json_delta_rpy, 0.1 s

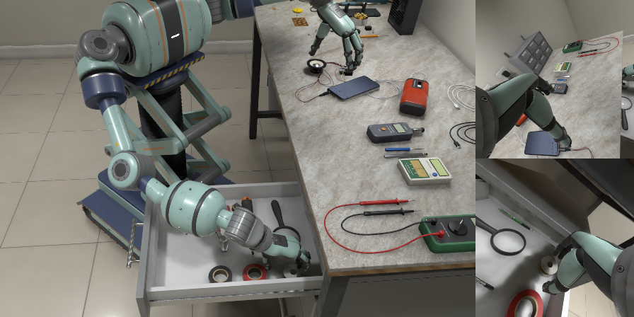R 701 -212 63, 5 6 -100, 68 73 8, 64, tips 15 8 125, 21 86 126, 4 86 125, -12 87 121. L 565 136 458, 0 0 -100, -100 0 0, 96, tips 15 12 123, 21 -106 124, 4 -106 125, -13 -107 122. Camera 1011 -786 975, -48 58 -66, 76 64 2

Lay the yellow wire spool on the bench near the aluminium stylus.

{"right": {"position": {"x": 2.4, "y": 2.6, "z": -6.6}, "rotation": {"roll": 0.0, "pitch": 0.1, "yaw": 0.3}}}
